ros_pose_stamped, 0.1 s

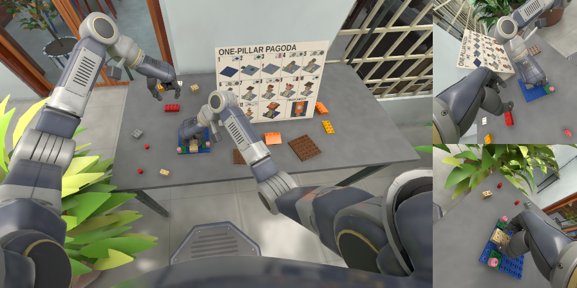R 470 40 33, 0 -1 -100, 3 100 -1, 15, tips 15 26 124, 15 66 125, 6 45 63, -10 42 56, -22 42 51. L 562 101 202, 0 1 -100, -5 100 1, 23, tips 15 -20 124, 15 -73 126, 6 -43 74, -10 -40 66, -22 -39 59. Base. Camera 100 -7 644, 51 -6 -86, -12 -99 0
right_pose: {position: {x: 0.4700, y: 0.0401, z: 0.0329}, orientation: {x: 0.014, y: 1.000, z: -0.004, w: 0.001}}
right_gripper: {position: 0.0151}
right_thumb: {thumb_x: 0.0147, thumb_y: 0.0256, thumb_z: 0.1242}
right_index: {index_x: 0.0149, index_y: 0.0659, index_z: 0.1251}
right_middle: {middle_x: 0.0063, middle_y: 0.0454, middle_z: 0.0625}
right_ring: {ring_x: -0.0100, ring_y: 0.0423, ring_z: 0.0561}
right_little: {little_x: -0.0219, little_y: 0.0416, little_z: 0.0506}
left_pose: {position: {x: 0.5622, y: 0.1007, z: 0.2024}, orientation: {x: 0.024, y: -1.000, z: -0.003, w: 0.000}}
left_gripper: {position: 0.0232}
left_thumb: {thumb_x: 0.0145, thumb_y: -0.0201, thumb_z: 0.1241}
left_index: {index_x: 0.0146, index_y: -0.0734, index_z: 0.1256}
left_middle: {middle_x: 0.0065, middle_y: -0.0432, middle_z: 0.0737}
left_ring: {ring_x: -0.0098, ring_y: -0.0404, ring_z: 0.0658}
left_little: {little_x: -0.0217, little_y: -0.0387, little_z: 0.0595}
base: {forward: 0.0000, left: 0.0000, turn_left: 0.000}

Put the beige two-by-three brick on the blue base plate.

right_pose: {position: {x: 0.4680, y: 0.0393, z: 0.0238}, orientation: {x: 0.015, y: 1.000, z: -0.005, w: 0.001}}
right_gripper: {position: 0.0006}
right_thumb: {thumb_x: 0.0170, thumb_y: 0.0513, thumb_z: 0.1162}
right_index: {index_x: 0.0191, index_y: 0.0410, index_z: 0.1162}
right_middle: {middle_x: 0.0063, middle_y: 0.0451, middle_z: 0.0630}
right_ring: {ring_x: -0.0102, ring_y: 0.0425, ring_z: 0.0560}
right_little: {little_x: -0.0213, little_y: 0.0411, little_z: 0.0509}
left_pose: {position: {x: 0.5625, y: 0.1006, z: 0.2022}, orientation: {x: 0.024, y: -1.000, z: -0.003, w: 0.000}}
left_gripper: {position: 0.0234}
left_thumb: {thumb_x: 0.0147, thumb_y: -0.0206, thumb_z: 0.1242}
left_index: {index_x: 0.0145, index_y: -0.0723, index_z: 0.1255}
left_middle: {middle_x: 0.0064, middle_y: -0.0435, middle_z: 0.0738}
left_ring: {ring_x: -0.0098, ring_y: -0.0404, ring_z: 0.0656}
left_little: {little_x: -0.0214, little_y: -0.0388, little_z: 0.0593}
base: {forward: 0.0001, left: 0.0000, turn_left: 0.000}
